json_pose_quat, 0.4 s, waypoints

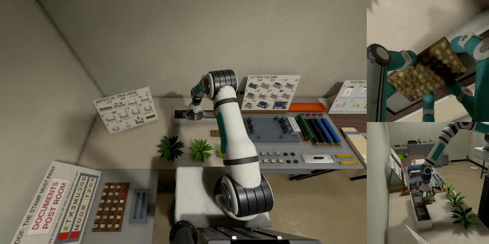R 656 96 140, -1 0 -100, 100 1 -1, 55, tips 0 -38 147, 55 -18 147, 20 29 146, -19 29 146, -55 -18 147. Base. Head 0 57. Camera 13 188 1048, 54 0 -84, 0 -100 0
{"arm": {"position": [0.656, 0.096, 0.140], "rotation": [0.002, -0.705, -0.710, 0.002], "gripper": 0.055, "thumb": [0.000, -0.038, 0.147], "index": [0.055, -0.018, 0.147], "middle": [0.020, 0.029, 0.146], "ring": [-0.019, 0.029, 0.146], "little": [-0.055, -0.018, 0.147]}, "base": [0.000, 0.000, 0.000], "head": [-0.001, 1.000]}

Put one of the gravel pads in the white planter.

{"arm": {"position": [0.714, 0.140, 0.134], "rotation": [0.002, -0.707, -0.708, 0.003], "gripper": 0.040, "thumb": [0.000, -0.024, 0.141], "index": [0.037, -0.011, 0.144], "middle": [0.015, 0.012, 0.140], "ring": [-0.015, 0.012, 0.140], "little": [-0.037, -0.011, 0.144]}, "base": [0.000, 0.000, 0.001]}
